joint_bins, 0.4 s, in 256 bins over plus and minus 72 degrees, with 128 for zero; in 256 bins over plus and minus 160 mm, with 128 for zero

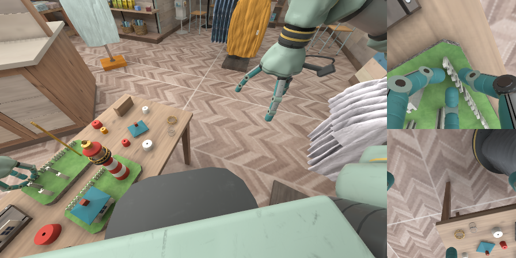R joints 114 57 -83 118 -117 136 91, 383 -279 1082, 0 0 -100, -23 97 0, 142, tips 0 -82 147, 71 41 147, -71 41 147. L joints 104 83 -126 80 -110 81 34, 375 633 799, 0 4 -100, 50 86 4, 20, tips 0 18 147, 15 -9 146, -16 -9 147. Torso joints 311. Base. Camera 99 -11 1339, 61 -10 -79, -17 -99 0

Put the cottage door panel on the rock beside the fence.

128 128 128 128 128 128 128 255 128 128 128 128 128 128 128 128 128 139 149 140 145 106 156 99 36 128 128 128 128 128 128 128 128 128 128 128 128 128
